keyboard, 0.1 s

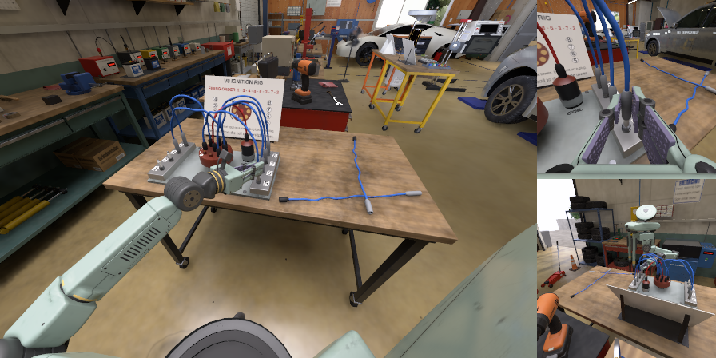R -44 374 484, 64 24 73, 75 0 -66, 16. Base. Head -29 41. Camera 1350, 0 66 75, 100 0 0

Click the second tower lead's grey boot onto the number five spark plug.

> f5 x16
